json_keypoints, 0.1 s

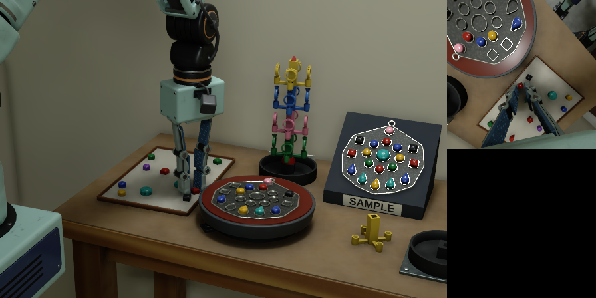R 546 -90 27, -1 0 -100, -82 58 1, 19. Base. Camera -563 -524 575, 88 30 -38, 33 -94 2
{"arm": {"points": [546.6, -89.6, 146.5, 561.6, -100.9, 26.4, 529.8, -78.4, 26.6]}, "base": [0.0, 0.0, 0.000]}

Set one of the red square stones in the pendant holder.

{"arm": {"points": [546.2, -88.8, 146.5, 557.2, -97.1, 26.4, 533.4, -80.5, 26.6]}, "base": [0.0, 0.1, 0.000]}
